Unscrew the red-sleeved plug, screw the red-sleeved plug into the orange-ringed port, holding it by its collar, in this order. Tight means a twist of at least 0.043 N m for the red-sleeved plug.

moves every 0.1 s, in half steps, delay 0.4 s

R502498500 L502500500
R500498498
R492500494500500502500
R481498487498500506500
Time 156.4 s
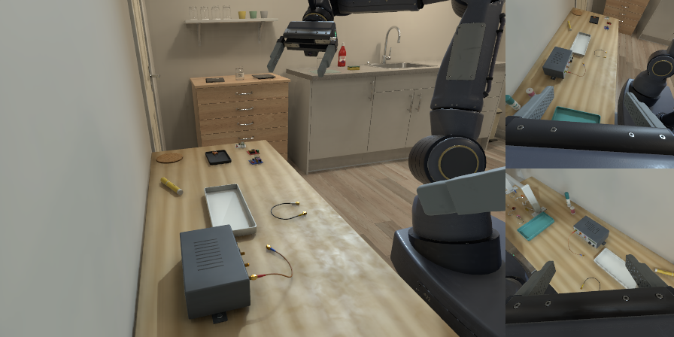C524 R520523437458565437414495551110e607486428 L539529308474556579593492537110e631486279

R465496478497500510500
R452494467495498514500
R440494457493498518500
R431492448491502520500
R425488438489504521500
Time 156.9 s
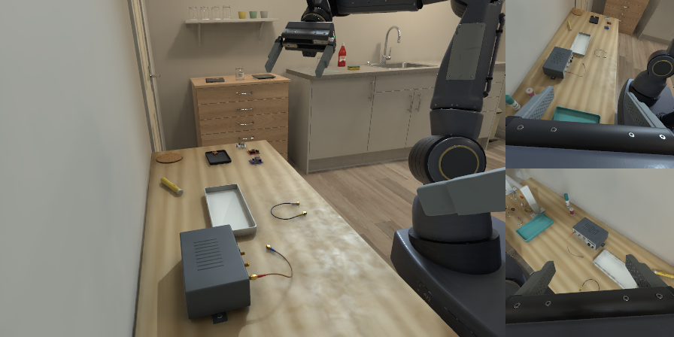C524 R516523435456564436415493551110e606486428 L540529308474556579593492537110e631486279

R420486428487504521500
R416486417485506521500
R417488411483510521500
R421488408481512517500
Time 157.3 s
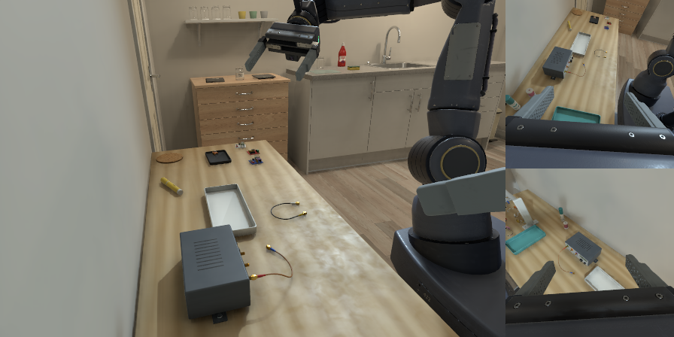C524 R503522425449554433416485552110e602486430 L539529308474556579593492537110e631486279

R425494400479514513500
R435504402479518509500
R445514401480520503500 L502498500
R457528400482522495500
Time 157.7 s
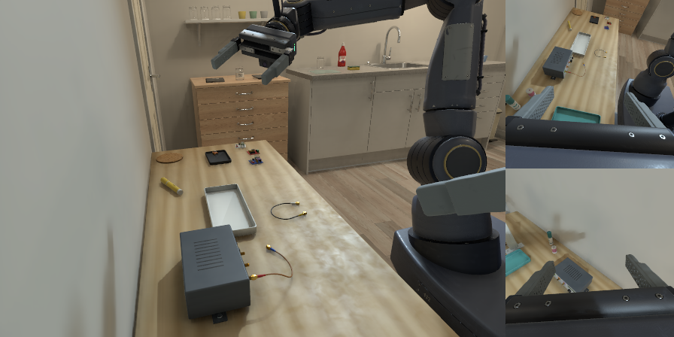C524 R485519407439538431421480558110e595486432 L539529308474556579593492537110e631486279

R471544404487524487500
R487558409491524481500
R498570420495526478500
R507574436499528476500
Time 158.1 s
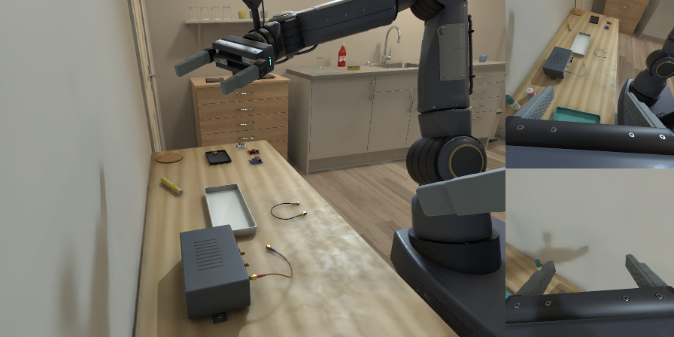C524 R471521385429526434430486570110e587486432 L539529308474556579593492537110e631486279

R515574453503530472500
R524574467508528470500
R533576476512526469500e466504490
R547582480516524467500e464506490
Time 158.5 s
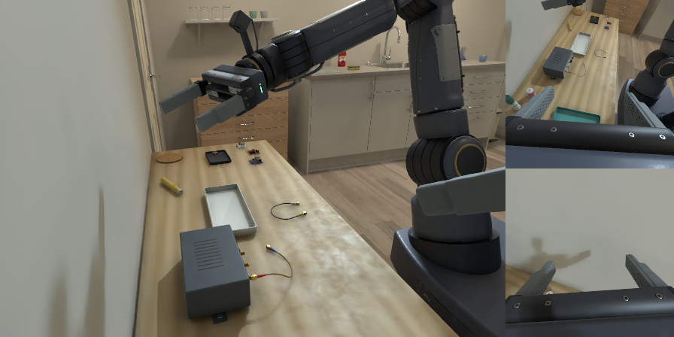C524 R468534367422533446443500582110e579486429 L539529308474556579593492537110e631486279

R557578487520520467500
R569574490522516467500
R572568494522514467500
R574560500522512469500
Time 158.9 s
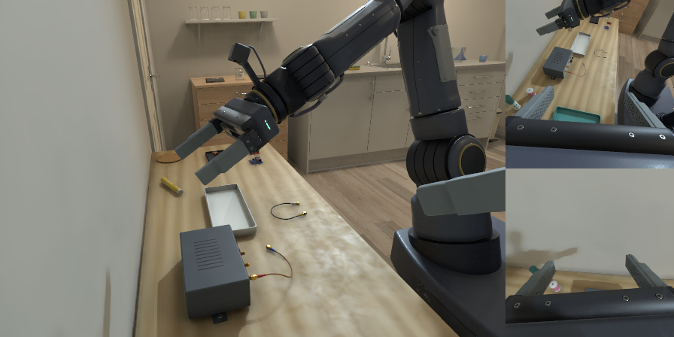C524 R474551360423554466462504592110e572487427 L539529308474556579593492537110e631486279

R572550504522508471500
R570540506521506473500e478504491
R564532505519504477500
R552526509515504481500
